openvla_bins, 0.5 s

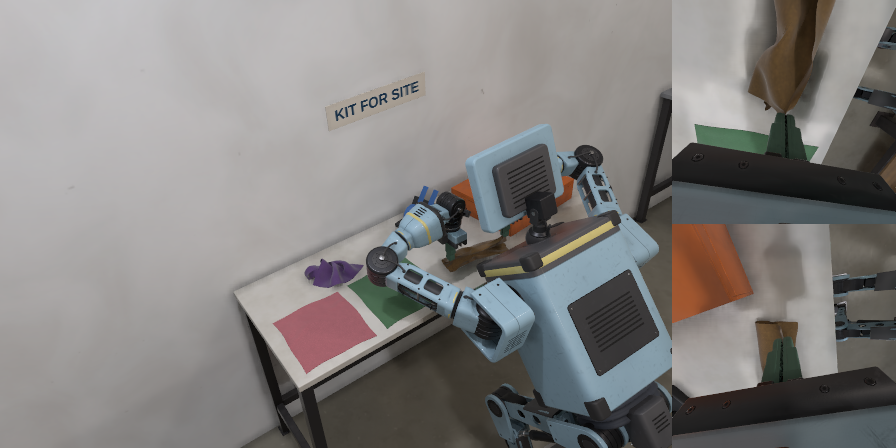R 593 30 1843, 14 82 56, 50 43 -75, 1. L 389 109 1781, 12 82 57, 48 45 -75, 1. Base. Camera 1213, -13 -82 -56

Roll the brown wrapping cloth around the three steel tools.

111 100 139 128 128 128 0 111 97 137 127 128 129 0 128 128 128
